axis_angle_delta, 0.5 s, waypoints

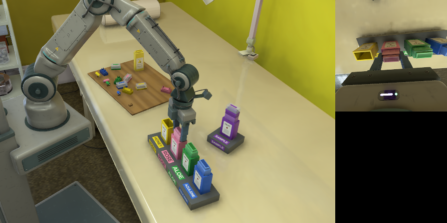R 325 -440 131, 0 0 -100, -35 -94 0, 47. Base. Camera -377 -1025 886, 59 55 -59, 70 -71 4

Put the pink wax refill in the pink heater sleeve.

position: 0.0 0.0 -0.5; rotation: -0.62 -0.74 -0.26 0.1; gripper: 6.4
base: 0.0 0.0 0.0
